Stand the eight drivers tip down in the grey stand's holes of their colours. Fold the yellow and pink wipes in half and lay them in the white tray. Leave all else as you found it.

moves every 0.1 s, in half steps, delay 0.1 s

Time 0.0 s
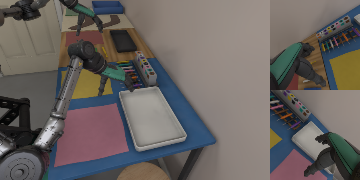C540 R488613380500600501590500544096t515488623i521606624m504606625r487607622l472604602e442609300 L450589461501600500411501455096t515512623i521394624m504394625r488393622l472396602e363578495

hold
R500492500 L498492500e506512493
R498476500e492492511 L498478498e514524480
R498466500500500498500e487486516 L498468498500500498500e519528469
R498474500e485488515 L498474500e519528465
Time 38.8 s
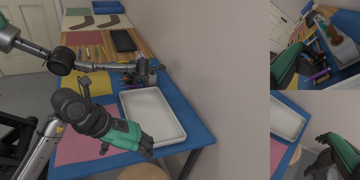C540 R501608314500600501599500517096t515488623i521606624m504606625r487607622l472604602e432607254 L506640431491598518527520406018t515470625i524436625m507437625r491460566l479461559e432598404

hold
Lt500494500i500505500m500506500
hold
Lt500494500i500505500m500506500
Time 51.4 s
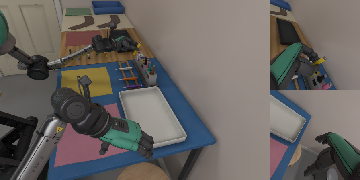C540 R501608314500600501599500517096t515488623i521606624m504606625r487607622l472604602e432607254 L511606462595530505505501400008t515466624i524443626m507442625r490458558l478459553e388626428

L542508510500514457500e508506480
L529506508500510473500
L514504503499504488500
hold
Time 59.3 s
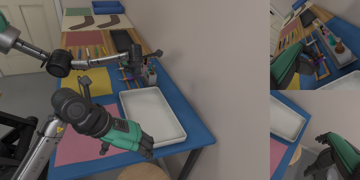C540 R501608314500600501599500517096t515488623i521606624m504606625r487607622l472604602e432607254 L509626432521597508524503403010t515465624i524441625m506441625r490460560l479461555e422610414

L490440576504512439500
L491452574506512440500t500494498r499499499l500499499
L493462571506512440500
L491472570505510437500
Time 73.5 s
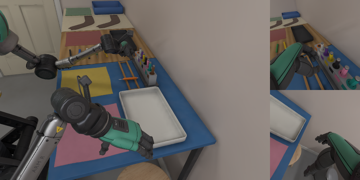C540 R501608314500600500599500517096t515488623i521606624m504606625r487607622l472604602e432607254 L504621455548586520514515402019t515470625i524436626m507436625r490460566l479461559e408618424

L501530446506486559500
L501532446506486559500
L500532448505488556500
L499528459503490547500e552456450
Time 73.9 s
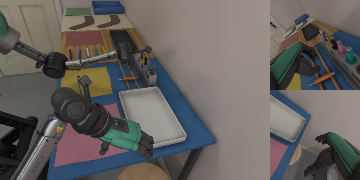C540 R501608314500600500599500517096t515488623i521606624m504606625r487607622l472604602e432607254 L502628443506596526515525404019t515470625i524436626m507436625r490460566l479461559e422609415

L499520472503492533500e537466449
L499510484502496519500e519482467
Le506494488
hold
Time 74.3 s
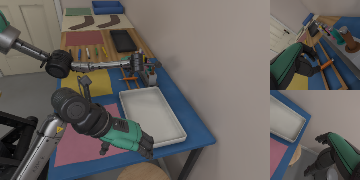C540 R501608314500600501599500517096t515488623i521606624m504606625r487607622l472604602e432607254 L501632438484595528513530406019t515470625i524436626m507436625r490460566l479461559e428604408

hold
L502506501500496496500
L504510500501490494500
L508518502502486492500
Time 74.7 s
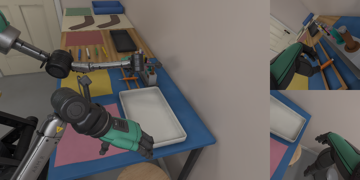C540 R501608314500600501599500517096t515488623i521606624m504606625r487607622l472604602e432607254 L502632438485595527516530406019t515470625i524436626m507436625r490460566l479461559e428604407

L510524503503484490500e516478499
L508526502502488492500e512480504
L505524503500494496500e507488504
L502520501e504494502
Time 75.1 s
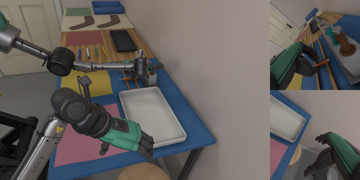C540 R501608314500600501599500517096t515488623i521606624m504606625r487607622l472604602e432607254 L504637439488595528526530408019t515470625i524436626m507436625r490460566l479461559e431600407

L502514501e503496504
hold
hold
hold
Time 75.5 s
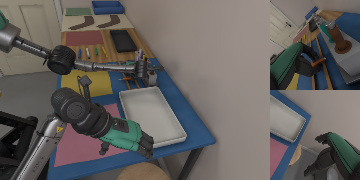C540 R501608314500600501599500517096t515488623i521606624m504606625r487607622l472604602e432607254 L504640439488595527526530408019t515470625i524436626m507436625r490460566l479461559e431599407

hold
Lt500496500i500505500m500503500
Lt500494500i500507500m500505500
Lt500494500i500507500m500505500
Lt500494500i500508499m500505500
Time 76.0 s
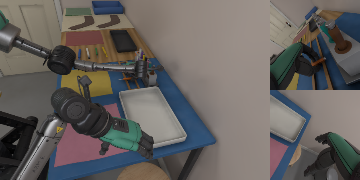C540 R501608314500600501599500517096t515488623i521606624m504606625r487607622l472604602e432607254 L504640439488596527526529408011t515466625i524441626m507439625r490460566l479461559e431599407

Lt501497499i499504499m500501500
Lt501492497i499505498m499503498r500500498l500500499
Lt501491497r500500497l500500497
L500490500t501490497i499506498m499504498
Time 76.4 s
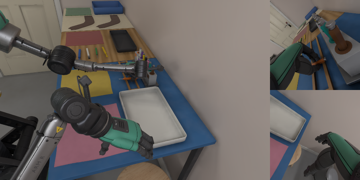C540 R501608314500600501599500517096t515488623i521606624m504606625r487607622l472604602e432607254 L504640439488596527526529408009t514466625i524443626m506441625r490460565l479461559e431599407

L499476502499500497500r500500497
L498458517500502487500r500500497l501499498
L495448531499508475500
L493442548500512462500m500504499r500500497l500499498
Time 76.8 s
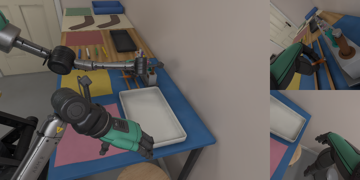C540 R501608314500600501599500517096t515488623i521606624m504606625r487607622l472604602e432607254 L504634441494596527527528408008t514465625i525443626m506441625r490460562l479460556e427604412

L491442561498514452500
L490442567499516445500r500499498l500500498
L490444567499516445500
L491448565499516445500
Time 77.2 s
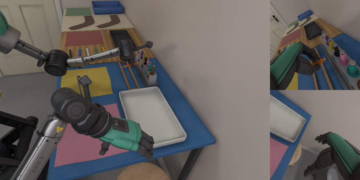C540 R501608314500600501599500517096t515488623i521606624m504606625r487607622l472604602e432607254 L504622453531592524525517405008t514465625i525443626m506441626r491459559l479460554e413614424

L492456563499516445500t502491498r499499499e426532548
L492466563500516444500
L493474562500516444500
L494478560499516445500
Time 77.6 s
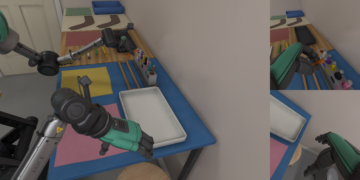C540 R501608314500600501599500517096t515488623i521606624m504606625r487607622l472604602e432607254 L504613467567572518518508402008t514465625i525443626m506441626r490458558l479460553e398621432

L494480560499516445500
L496482561499516445500
L501484559499516445500
L517492549499516445500e469508500
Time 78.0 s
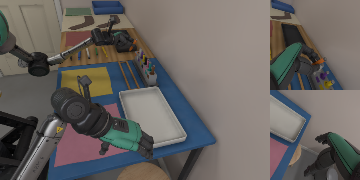C540 R501608314500600501599500517096t515488623i521606624m504606625r487607622l472604602e432607254 L504607479591541508508502400008t514465625i525443626m506441626r490458558l479460553e384624435

L533502537498516447500e498506486
L537508524500512457500e519508476
L531508514500508469500e527506473
L519508503499504484500
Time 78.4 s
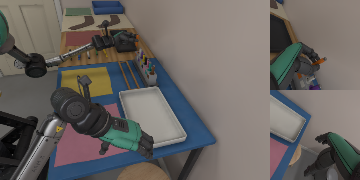C540 R501608314500600501599500517096t515488623i521606624m504606625r487607622l472604602e432607254 L510606486600509498498500400008t514465625i525443626m506441626r490458558l479460553e386625432

hold
hold
L500500500
hold
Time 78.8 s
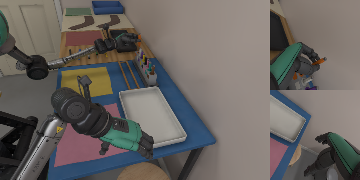C540 R501608314500600501599500517096t515488623i521606624m504606625r487607622l472604602e432607254 L511606486600504497497500400008t514465625i525443626m506441626r490458558l479460553e387625431

hold
hold
L501500498
hold
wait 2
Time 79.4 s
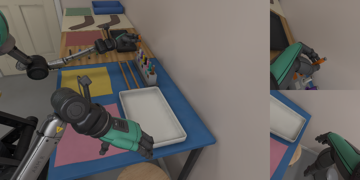C540 R501608314500600501599500517096t515488623i521606624m504606625r487607622l472604602e432607254 L512606486600504497497500400008t514465625i525443626m506441626r490458558l479460553e387625431

L499502502497500501500
L499504502494500499500
L499508502491500500500
L502514501488500501500
L502524501491500500500
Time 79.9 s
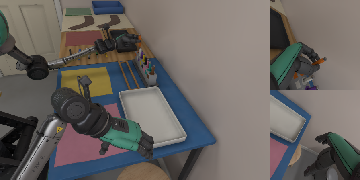C540 R501608314500600501599500517096t515488623i521606624m504606625r487607622l472604602e432607254 L512608486600504497497495400008t514465625i525443626m506441626r490458558l479460553e387625431

L500534500496500500500
L497540501497500501500
L497540501
L499538502
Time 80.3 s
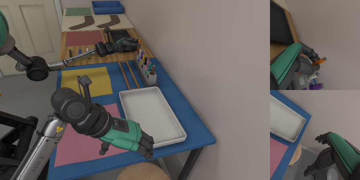C540 R501608314500600501599500517096t515488623i521606624m504606625r487607622l472604602e432607254 L512615486600504496497491400008t514465625i525443626m506441626r490458558l479460553e388626428

L500534500
L500526500
L498518499
L500508500
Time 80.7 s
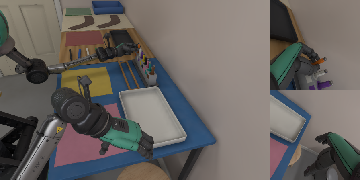C540 R501608314500600501599500517096t515488623i521606624m504606625r487607622l472604602e432607254 L512622487600504496497491400008t514465625i525443626m506441626r490458558l479460553e388627425

L500502500
hold
hold
hold
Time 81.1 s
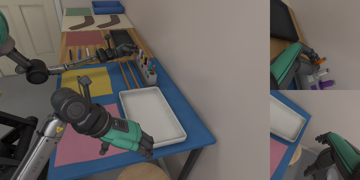C540 R501608314500600501599500517096t515488623i521606624m504606625r487607622l472604602e432607254 L512623487600504496497491400008t514465625i525443626m506441626r490458558l479460553e389627425

hold
L498498499
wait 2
Lt501493498i499505498
Lt500498500i500502500m500501500
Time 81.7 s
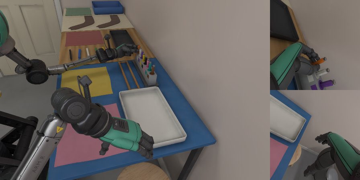C540 R501608314500600501599500517096t515488623i521606624m504606625r487607622l472604602e432607254 L512622486600504496497491400008t514465625i525443626m506441626r490458558l479460553e389627425

Lt500501500i500499500m500499500
Lt500501500i500499500m500498500
Lt500502500i500498500m500498500
Lt500502500i500497500m500497500
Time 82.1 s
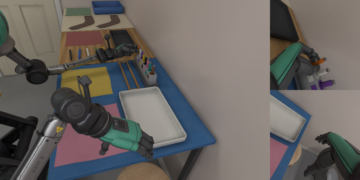C540 R501608314500600501599500517096t515488623i521606624m504606625r487607622l472604602e432607254 L512622486600504496497491400012t514467625i525442626m506439626r490458558l479460553e388627425

Lt501505500i499493500m500495500r500500501l500500501
Lt501503499i499495499m500498499r500502503
Lr500503504l500500502
Lt500500499
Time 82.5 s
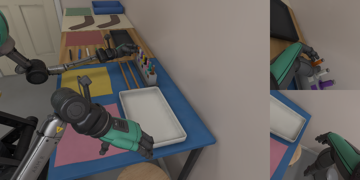C540 R501608314500600501599500517096t515488623i521606624m504606625r487607622l472604602e432607254 L512622486600504496497491400020t515471625i524436626m506436625r490460561l478460554e388627425

L497498501r500500502l500500502
L490494502r500500502
L479488501i500501500l500500502
L465480498500500504500r500500502
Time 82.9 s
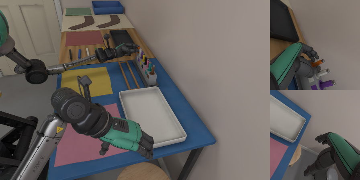C540 R501608314500600501599500517096t515488623i521606624m504606625r487607622l472604602e432607254 L510621487600504496497491400020t515471624i524436625m506436625r490461564l478460556e386628425

L453476496501498512500l500500502e443500532
L448476491501496521500e438494538
L446480486500494527500r500499501e443490536
L448480482501494530500r500499501e452488532
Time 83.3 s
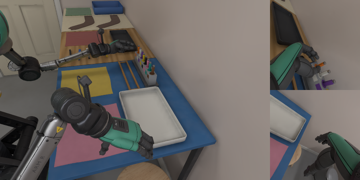C540 R501607314500600501599500517096t515488623i521606624m504606625r487607622l472604602e432607254 L499617485598517499501491400019t515471624i524437625m506436625r490461565l478460558e374627432

L450482483501494530500l501501501e460488529
L460486486501496525500
L473490491500498518500
L487496495
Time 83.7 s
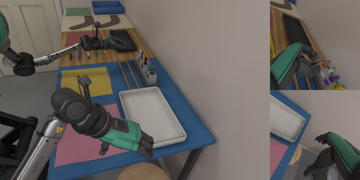C540 R501608314500600501599500517096t515488623i521606624m504606625r487607622l472604602e432607254 L490615482594534503506492400019t515471624i524437625m506436625r490460566l479461559e368625437

hold
hold
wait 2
Ri501500500r500492501l500499501
Ri502500500m501500500r500462496l502480507
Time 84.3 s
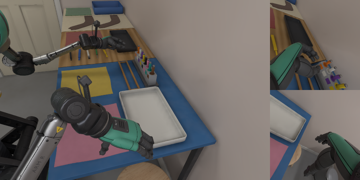C540 R501608314500600501599500517096t515488623i521606624m504606625r488605622l472604602e432607254 L490615482594535503506492400019t515471624i524437625m506436625r490460566l479461559e368625437

Ri502500500m502500500r502437471l505448498
Rm502500500r502446450l507437471
Rr502473451l505458452
Rr501495472l502487461
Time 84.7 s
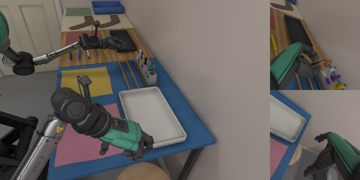C540 R501608314500600501599500517096t515488623i523606624m506606625r490540576l479538578e432607254 L490615482594535503506492400019t515471624i524437625m506436625r490460566l479461559e368625437

Rl500501482
Rr500501497
R495502511500498500500t500505501i501491501m500494500l501500498 L496500498503502504500t500506500i500493500m500494500
R484504528500496500500t500511501i501486501m500489500r500500499 L487500495507510508500t500507500i500492500m500493500
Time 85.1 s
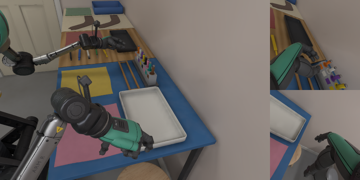C540 R501608314500600501598500517096t515489623i523603625m506605625r490540566l479539560e432607255 L490615482593536502505493400021t515472624i524436625m506435625r490460566l479461559e368624437

R469510552501492498500t500511501i500486501m500488500 L475502492513518514500
R457514575502488496500t500512500i500489500m500488500 L463504488519526519500
R449518591502486496500t500512500i500489500m500488500 L459504483524534524500e428444557
R447518594501486498500t500513500i500489500m500488500 L457504483525536526500e428430562
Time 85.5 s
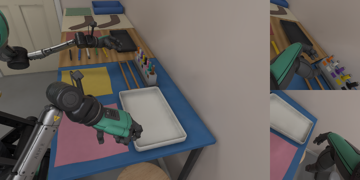C540 R493611329502600501597498525069t515504624i524586626m506589625r490540566l479539560e433611260 L483616479587548492488505401033t515477624i524429625m506429625r490460566l479461559e356617446

R445518593501486498500t500513500i500489500m500488500 L458504481525536526500e435424557
R445518593501486498500t500511500i500489500m500488500 L457506478525536526500e441422549
R445518593502486496500t500510500i500495500m500490500 L457504478526536524500e449420543
R447518594502486496500t500502500i500496500m500495500 L459504479526536524500
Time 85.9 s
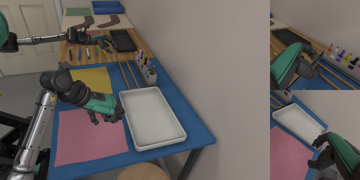C540 R481615349504600502594496534040t515518624i524573626m506574625r490540566l479539560e435614271 L473618474573566482461519410033t515477624i524429625m506429625r490460566l479461559e343601456

R447518594501484498500t500502500m500497500 L461506480525534526500
R448518592501484498500i500497500 L461504480525534526500
R449520591501486498500t501510498i499494498m500494498r500501499l500500498 L460504477525536526500
R450522589504488497500t500501500i500499500m500499500r500500501l500500499 L458506476525536526500
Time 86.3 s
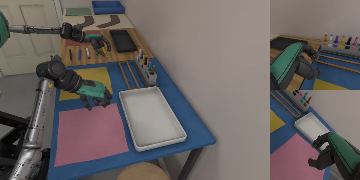C540 R471619368505600502590495544034t515522624i524570625m506571625r490540566l479539559e435617284 L464620470554582480436524427033t515477624i524429625m506429625r490460566l479461559e337587461

R449524586504490497500t500501500i500502500m500501500r500500501l500500501e508494549 L456508475526536524500
R450526584501492498500r500500501l500500501e517484545 L451514473526534524500e475484492
R453526584501492498500e508490554 L446520470527534527500e472508479
R453526584503490499500e494500560 L440526467527536527500e471520474
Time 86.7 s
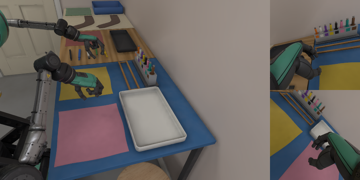C540 R461625387507600503586493550034t515523624i524571625m506571625r490540566l479539560e437616296 L453624464533593486416522450033t515477624i524429625m506429625r490460566l479461559e331583459

R453526584503490499500 L439528466525536526500e470520471
R454526582501492498500 L440528464525536526500e470520471
R458522573501492498500e490494555 L447524468522532523500e476522472
R468516558e504484540 L458520476518524518500e483522476
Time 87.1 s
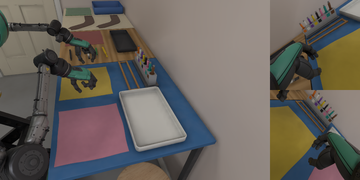C540 R451630404507600504583492555034t515523624i524571625m506571625r490540566l479539560e435615308 L440630458514599497404513476033t515477624i524429625m506429625r490460566l479461559e325587453

R480510535502496501500e511482522 L474512485510514512500e490516484
R491506513502498501500
R499500502 L499500497502502501500
hold
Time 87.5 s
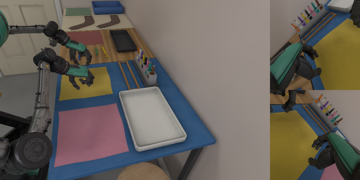C540 R448632409507600505582491557034t515523624i524571625m506571625r490540566l479539560e436613311 L437631456509600502402509482033t515477624i524429625m506429625r490460566l479461559e324589451

hold
hold
R496508498e505498496 L495508502
R494518499e508496493 L491518500499500502500
R490530497e510494489 L485528499
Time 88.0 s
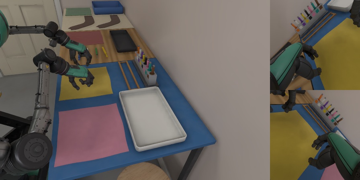C540 R448633409507600505582491557034t515523624i524571625m506571625r490540566l479539560e437613311 L436633456508600502402508483033t515477624i524429625m506429625r490460566l479461559e323589450

R488538496501502498500e503500490 L484534501
R490536497 L487536500
R494530499 L494530499
R500520500 L497520501
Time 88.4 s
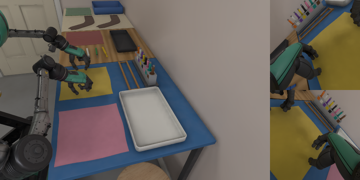C540 R446640408508600505582490556034t515523624i524571625m506571625r490540566l479539560e437613309 L433640456508600501402508483033t515477624i524429625m506429625r490460566l479461559e321590448

R500514500 L499512502
R500510500 L500506500
hold
Rt500499501
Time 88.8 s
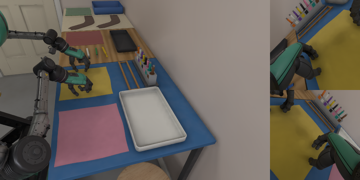C540 R446641408508600506582491556034t515523624i524571625m506571625r490540566l479539560e436614309 L433641456508600501402508483033t514477624i524429625m506429625r490460566l479461559e321590448

Lt501501501
R503508499
R511506501 L510502503t501502501
R522504505 L521502506t502502501
R528504507t500499500 L528502507
